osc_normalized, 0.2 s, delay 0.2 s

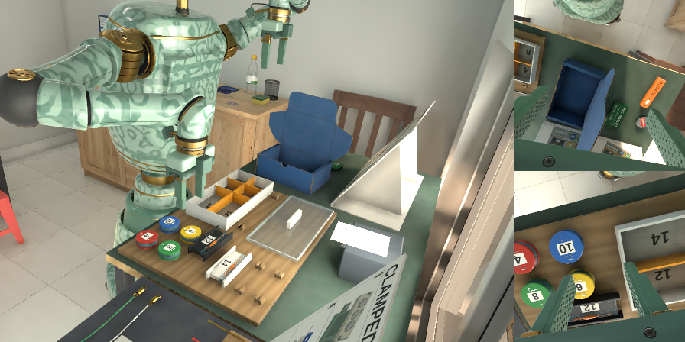R 355 -322 87, -1 1 -100, 7 100 1, 55. L 330 138 337, 0 0 -100, 0 100 0, 110. Camera 765 -920 519, -35 83 -44, 90 43 10

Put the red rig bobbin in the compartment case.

[-0.079, -0.211, -0.003, 0.000, 0.000, 0.000, -0.01, 0.000, 0.000, 0.000, 0.000, 0.000, 0.000, -1.00]
